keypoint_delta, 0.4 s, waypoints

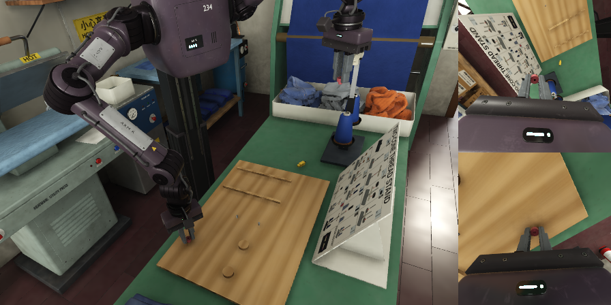R -195 723 598, 0 100 -1, -86 0 -51, 16. L 266 299 741, 0 100 0, -51 0 86, 16. Base. Camera 756, -5 57 82, 100 9 0

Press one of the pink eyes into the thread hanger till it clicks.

R501490500486500492514500508 L500471499509501487493501514 B500500500
